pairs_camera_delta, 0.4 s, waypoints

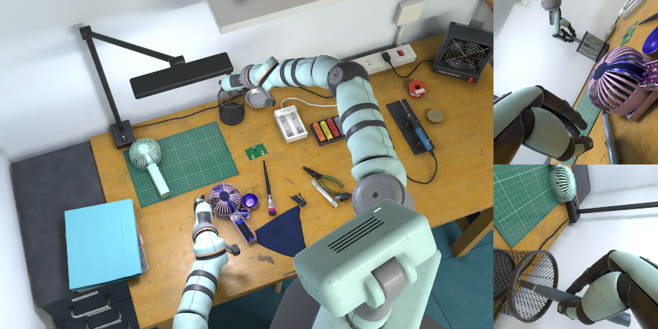R -50 -233 1640, -10 -12 99, -99 14 -8, 2, tips 14 29 105, 14 49 106, 5 38 55. L -129 133 1530, -28 9 95, 4 100 -8, 9, tips 12 -29 104, 17 -50 105, 4 -50 105. Camera 1460, 0 -48 -88

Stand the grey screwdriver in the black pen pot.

R: position x=-1 y=+14 z=+28 rotation rx=-1.0 ry=+0.4 rz=-0.3 grip=-2 thumb thumb_x=+0 thumb_y=+8 thumb_z=-2 index index_x=+1 index_y=-7 index_z=-2 middle middle_x=+0 middle_y=+0 middle_z=+0 | L: position x=+0 y=+0 z=+0 grip=-1 thumb thumb_x=+0 thumb_y=+0 thumb_z=+0 index index_x=+1 index_y=+0 index_z=+1 middle middle_x=+0 middle_y=+0 middle_z=+0
